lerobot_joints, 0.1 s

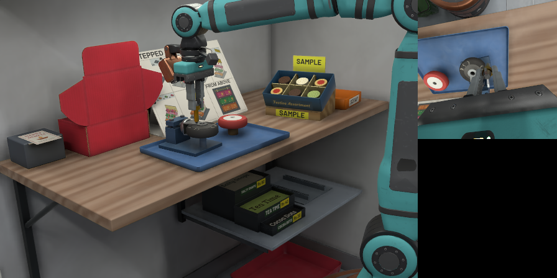R joints -43 -7 105 -1 82 17, 449 353 158, 1 0 -100, -43 90 -1, 21. Camera -773 844 474, 88 -38 -30, -41 -91 -4
{"j1.pos": -42.6, "j2.pos": -7.0, "j3.pos": 105.1, "j4.pos": -0.6, "j5.pos": 81.6, "j6.pos": 16.9, "grip.pos": 19}

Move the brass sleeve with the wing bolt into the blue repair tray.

{"j1.pos": -47.2, "j2.pos": -7.6, "j3.pos": 107.3, "j4.pos": -0.2, "j5.pos": 80.0, "j6.pos": 21.5, "grip.pos": 10}
